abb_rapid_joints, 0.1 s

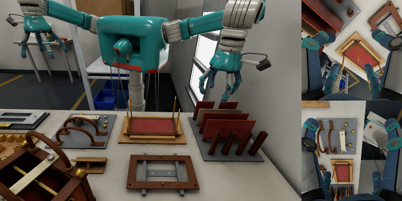R joints 104 44 -76 82 108 -96 -99, 492 -127 1161, 0 0 -100, -94 35 0, 126, tips 0 -73 123, 72 0 123, 0 72 123, -72 0 123. L joints 85 101 -82 97 -74 88 38, 396 532 1100, 0 0 -100, 91 42 0, 81, tips 0 51 124, 44 0 124, 0 -44 124, -44 0 124. Torso joints 492. Base. Camera 851 498 1306, -78 -34 -53, -41 91 3
T_ROB_R: MoveAbsJ [103.5,43.8,-75.9,81.6,108.0,-95.9,-99.2], vmax, fine, tool0;
T_ROB_R: g_MoveTo 126.1;
T_ROB_R: Set_thumb [0.0,-72.6,123.2];
T_ROB_R: Set_index [72.4,0.0,123.3];
T_ROB_R: Set_middle [0.0,72.4,123.3];
T_ROB_R: Set_ring [-72.4,0.0,123.3];
T_ROB_L: MoveAbsJ [84.7,100.7,-82.0,96.6,-73.7,88.1,38.0], vmax, fine, tool0;
T_ROB_L: g_MoveTo 81.0;
T_ROB_L: Set_thumb [0.0,50.8,123.6];
T_ROB_L: Set_index [43.6,0.0,123.5];
T_ROB_L: Set_middle [0.0,-43.6,123.5];
T_ROB_L: Set_ring [-43.6,0.0,123.5];
Set_torso [491.6];
Set_base [0.0,0.0,0.0];

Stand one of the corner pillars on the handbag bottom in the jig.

T_ROB_R: Set_thumb [0.0,-72.5,123.2];
T_ROB_R: Set_index [72.3,0.0,123.3];
T_ROB_R: Set_middle [0.0,72.3,123.3];
T_ROB_R: Set_ring [-72.3,0.0,123.3];
T_ROB_L: MoveAbsJ [83.3,100.4,-82.5,96.1,-74.0,86.6,37.4], vmax, fine, tool0;
T_ROB_L: g_MoveTo 63.0;
T_ROB_L: Set_thumb [0.0,41.8,123.6];
T_ROB_L: Set_index [31.6,0.0,123.5];
T_ROB_L: Set_middle [0.0,-31.6,123.5];
T_ROB_L: Set_ring [-31.6,0.0,123.5];
